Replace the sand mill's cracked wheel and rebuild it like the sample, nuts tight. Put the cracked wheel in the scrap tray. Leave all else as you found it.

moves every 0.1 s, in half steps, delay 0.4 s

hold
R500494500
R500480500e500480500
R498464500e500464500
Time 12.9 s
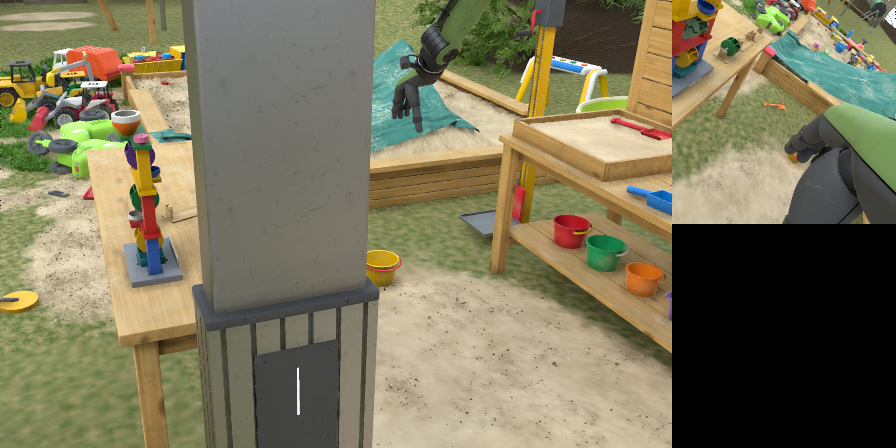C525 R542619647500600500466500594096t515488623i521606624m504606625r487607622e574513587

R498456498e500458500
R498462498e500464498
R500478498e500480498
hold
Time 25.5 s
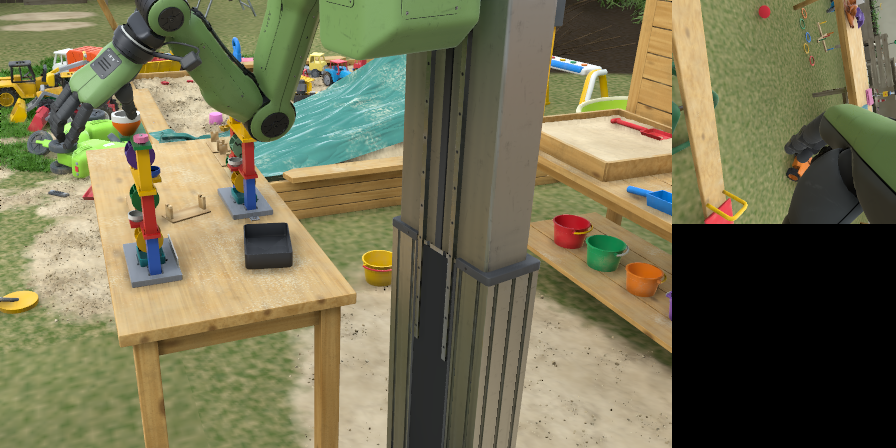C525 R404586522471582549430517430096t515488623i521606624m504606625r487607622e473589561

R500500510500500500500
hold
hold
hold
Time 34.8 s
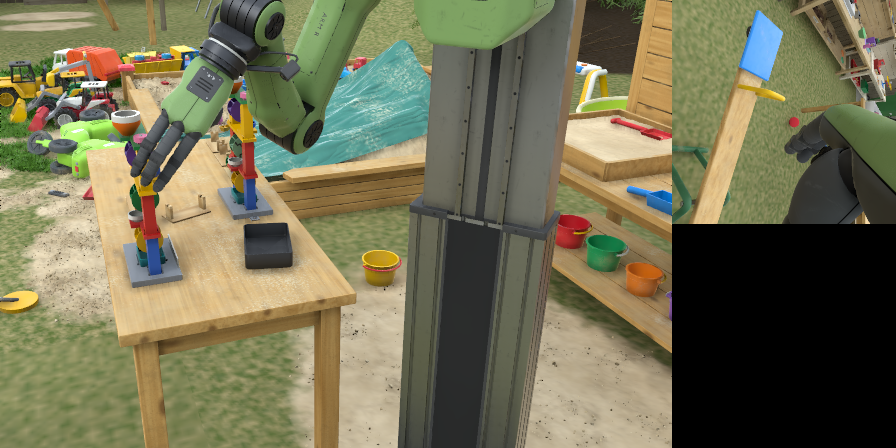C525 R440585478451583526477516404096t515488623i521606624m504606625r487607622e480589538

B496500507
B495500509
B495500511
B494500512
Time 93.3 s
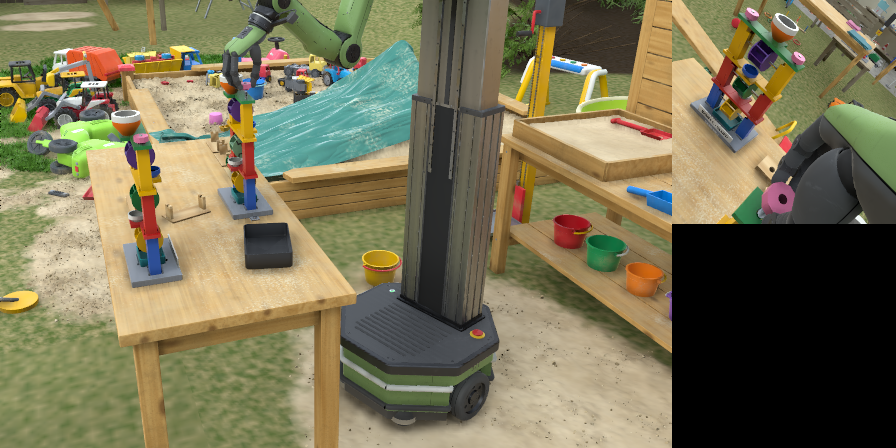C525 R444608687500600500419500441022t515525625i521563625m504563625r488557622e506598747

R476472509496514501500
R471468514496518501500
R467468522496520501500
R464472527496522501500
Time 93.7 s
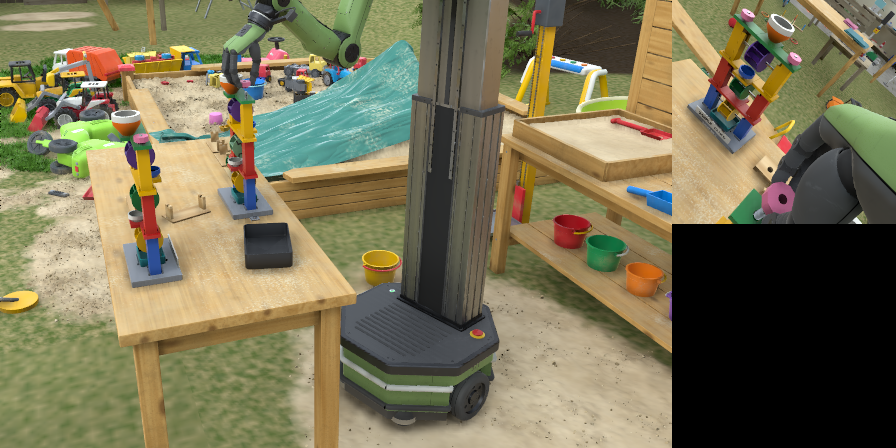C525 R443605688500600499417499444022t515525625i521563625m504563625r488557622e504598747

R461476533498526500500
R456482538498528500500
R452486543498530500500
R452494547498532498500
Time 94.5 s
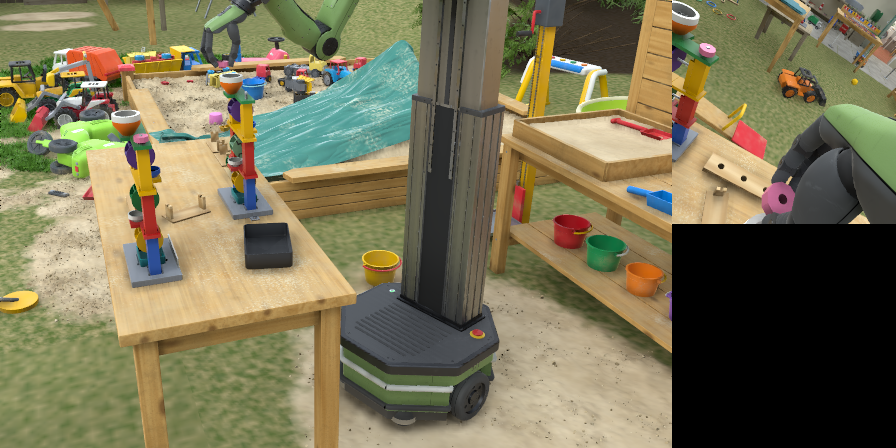C525 R427596700499600494403497477022t515525625i521563625m504563625r488557622e489592755

R456534554501532496500
R451546559501534496500
R450560563501534496500
R452568564501532496500
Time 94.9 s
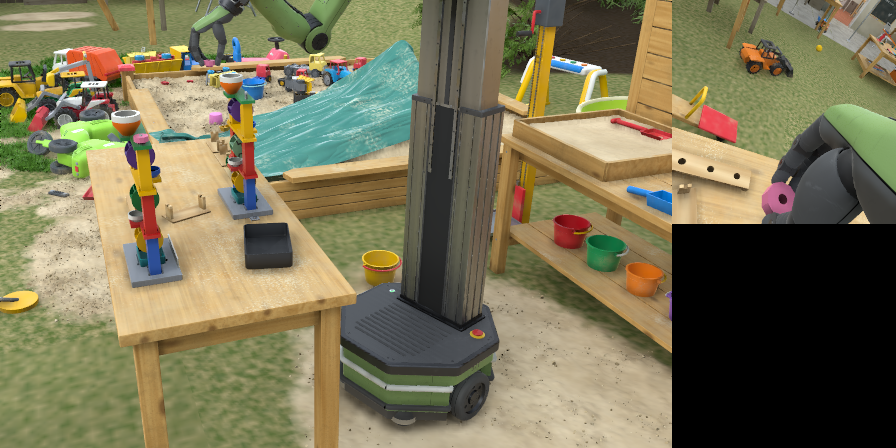C525 R417599710500600494400500499022t515525625i521563625m504563625r488557622e484589762

R457576561501526496500t501512497i499492498m500495498
R462582558500522498500t502514496
R466586554502516498500
R469588553502512498500i500491497
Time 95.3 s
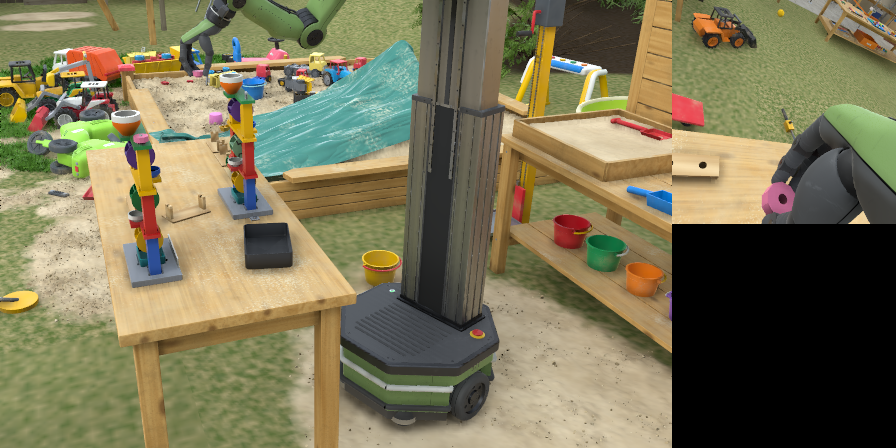C525 R407611722502600494403503523022t515525625i521563625m504563625r488557622e481587768

R474592550502506498500t501513497
R476594548502502498500
R480594547502496498500
R483594543502492500500
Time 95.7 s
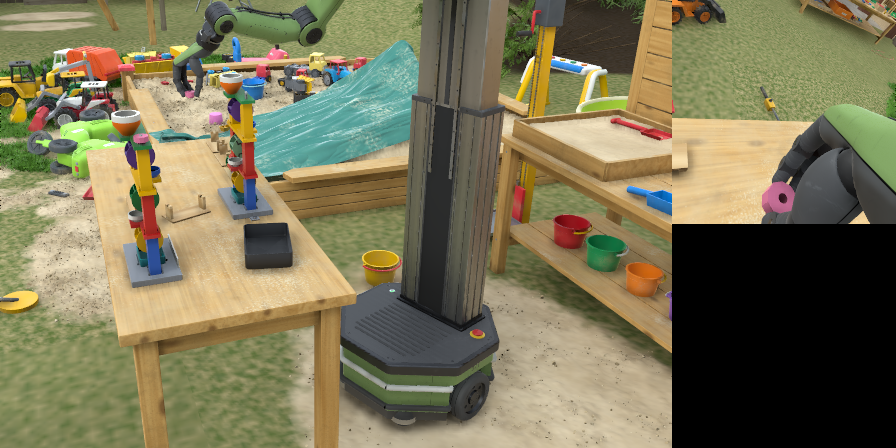C525 R400629734503600495407505535022t515526624i521564626m504563625r488557622e481586772

R487594542504486503500
R492592541504482503500
R498586538503480505500
R501576535501480506500
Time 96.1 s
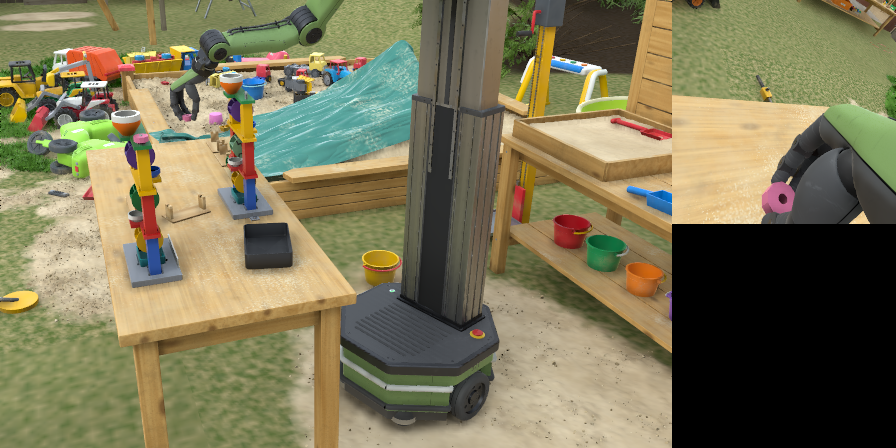C525 R395649743505600497406506534022t515526624i521563625m504562625r488557622e481586772

R504558529501484506500
R506540522501488504500
R504520511501492504500t500512497i499493498
Rt499509498i499494499m501496499
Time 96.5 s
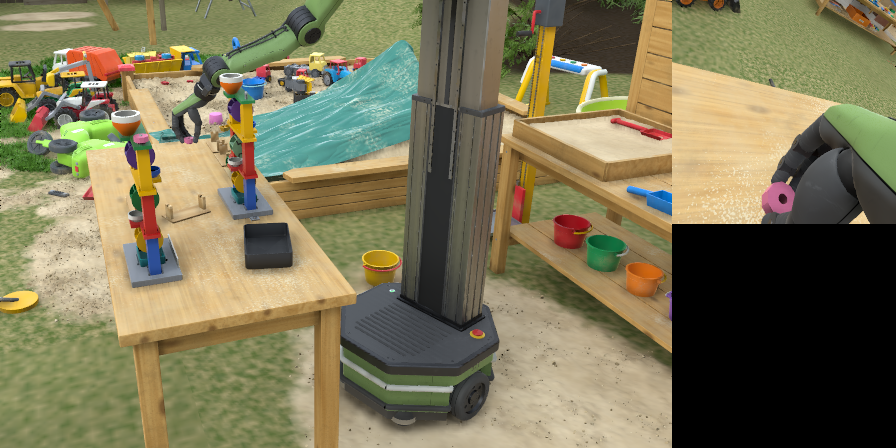C525 R394668751503600499402503521022t515526624i521563625m504562625r488557622e480586769

hold
hold
R500500500t501510498i500493498
R500508500e500510500
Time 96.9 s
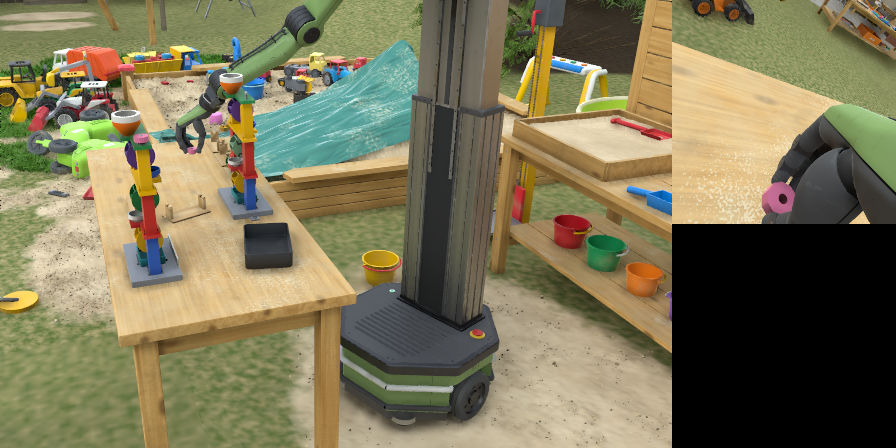C525 R395673754500600500401500515022t515526624i521564625m504563625r488557622e480586768

R500524500e500526500
R500542500e496538497
R498552498e492540488
R498554498e492540488
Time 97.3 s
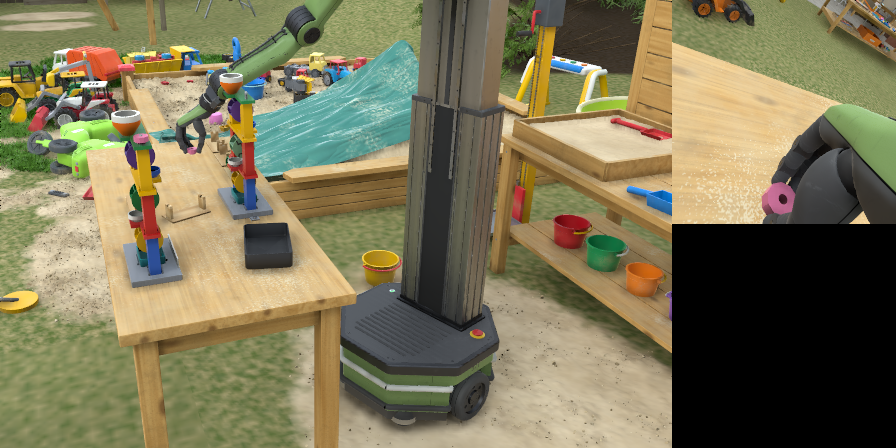C525 R395674754500600500401500515022t514525624i521563626m505563626r488557622e480586768

R500550498e497542495
R502546498e500544498
R502542500e502544502
R500532500e508548512
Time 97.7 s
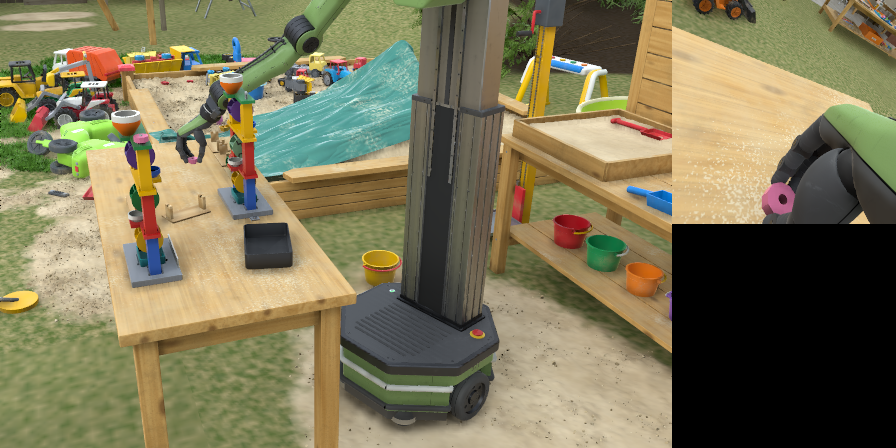C525 R395684754500600499401500515022t514525624i521563626m505563626r488557622e478594767

R500516500e509536514
hold
hold
hold
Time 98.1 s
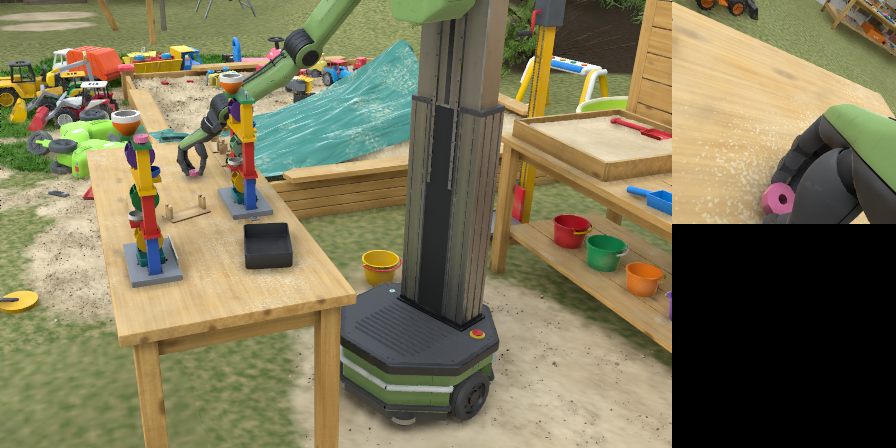C525 R395692754500600499401500515022t514525624i521563626m505563626r488557622e479604767

hold
Rt502508499i500495499m500497499
Rt501503500i500498500m500499500
Rt500499500i500501500m500501500r500501500
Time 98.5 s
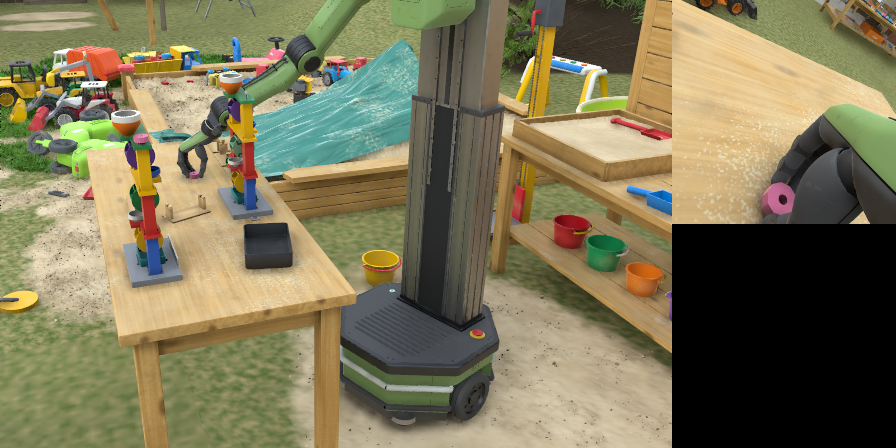C525 R395693754500600500401500515022t514525624i521563626m505562626r488557622e480606769

Rt499498500i500502500m500502500r500502500
Rt500497500i500503500m500503500r500504500
Rt500496500i500504500m500504500r500505500
Rt500491500i500512500m500513500r500515500
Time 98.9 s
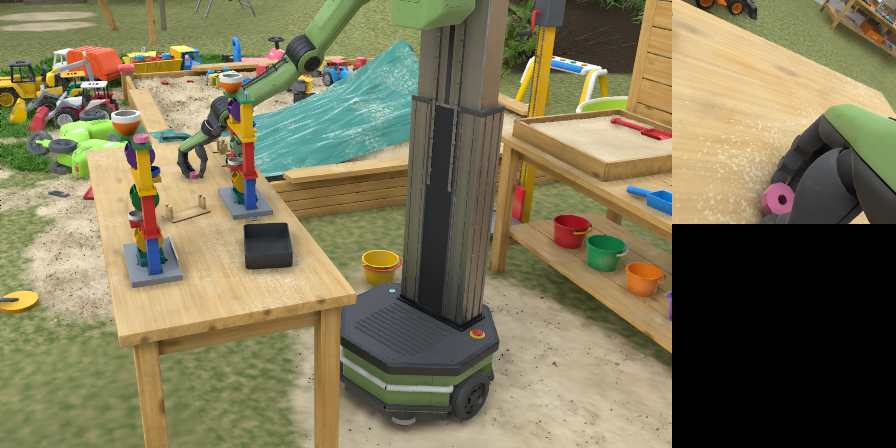C525 R395693754500600500401500515025t514523625i521564626m504563626r488557622e480606769

Rt500494500
Rt501497499r500513500
hold
Rt501501500
hold
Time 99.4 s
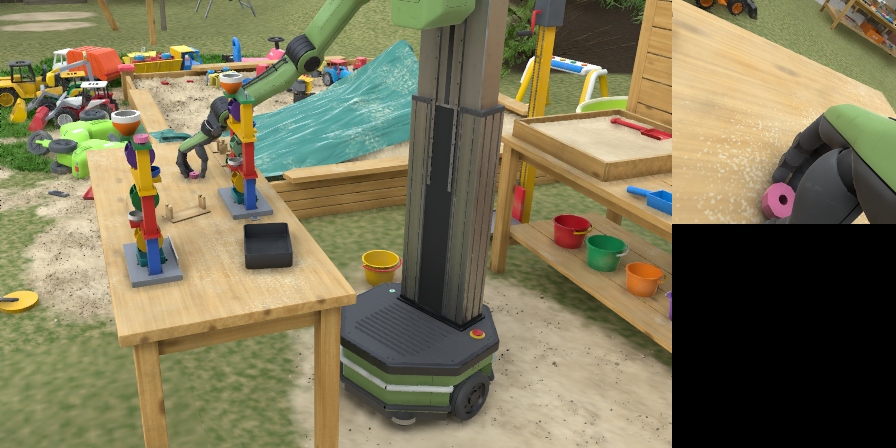C525 R395693754500600500401500515041t514517625i521573626m504573626r488568622e480606769

hold
hold
R500496500
R500486500e498484498
